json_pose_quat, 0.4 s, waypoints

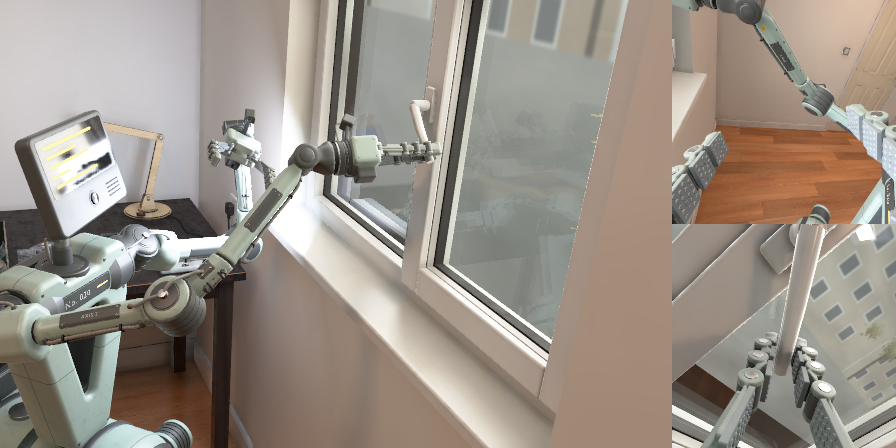R 717 250 1373, 80 59 6, 43 -65 63, 16. L 335 245 1258, 50 -86 -15, -74 -51 43, 116. Camera 964 -1044 1722, -29 89 -36, 94 34 8
{"right": {"position": [0.717, 0.250, 1.373], "rotation": [0.018, 0.540, 0.420, 0.729], "gripper": 0.016}, "left": {"position": [0.335, 0.245, 1.258], "rotation": [0.445, 0.724, -0.220, 0.478], "gripper": 0.116}}

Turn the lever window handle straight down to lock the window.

{"right": {"position": [0.689, 0.291, 1.352], "rotation": [-0.106, 0.611, 0.351, 0.702], "gripper": 0.000}, "left": {"position": [0.336, 0.245, 1.258]}}
